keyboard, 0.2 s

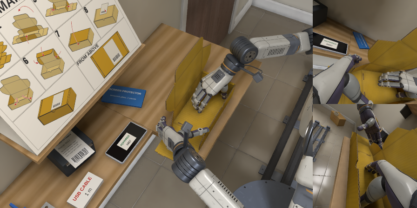R 194 974 755, -3 100 -1, -85 -4 -52, 96, tips 15 -11 123, 21 103 125, 4 103 125, -13 104 121, -27 99 105. L 90 927 633, 50 41 76, 87 -26 -43, 96, tips 15 30 112, 21 -123 113, 4 -123 115, -13 -124 111, -29 -119 91. Base. Camera 1809, 0 79 61, 100 0 0

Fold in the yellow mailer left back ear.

R> x13 thumb 0 1 1 middle -1 0 0 L> d2 s2
